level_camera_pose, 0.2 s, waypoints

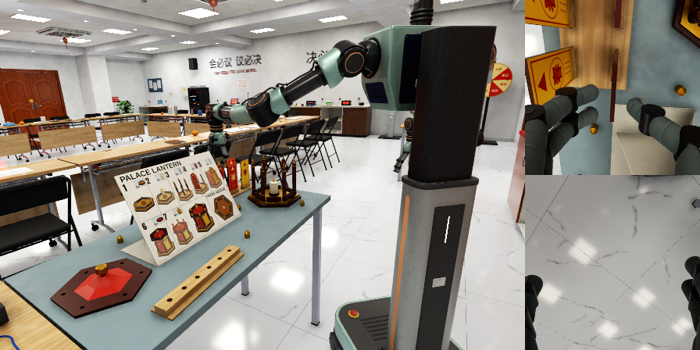R 762 421 1495, 0 100 0, -98 0 -18, 126, tips 0 -75 146, 12 74 147, -12 74 147. L -215 314 1303, -4 100 2, 84 4 -55, 25, tips 0 22 145, 12 -21 147, -12 -21 147. Base. Camera 1249, -1 28 96, 100 3 0
R690605624500600500402500482126t500500500i500500500m500500500 L446578576496600502584504445025t500500500i500500500m500500500 B500500500

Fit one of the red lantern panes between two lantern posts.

L446583576496600502584504445016t500495500i500505500m500506500
